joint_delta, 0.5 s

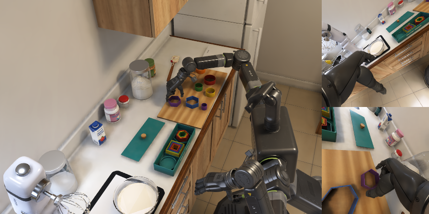R joints -38 106 52 96 108 -58 -10, 510 -392 57, 0 0 -100, 88 47 0, 55, tips 15 -1 125, 15 94 126, 6 43 74, -10 41 66, -21 39 60. L joints 141 79 -67 107 112 -112 20, 302 373 284, 0 0 -100, -94 34 0, 96, tips 15 12 123, 21 -106 124, 4 -106 125, -13 -107 122, -28 -104 102. Torso joints 202. Base. Camera 372 1023 1331, 11 -72 -69, -99 -10 -6

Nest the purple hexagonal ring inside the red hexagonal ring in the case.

R486495488508492525500499t499500500i500499500m500500500r500500499l500500500 B500500500
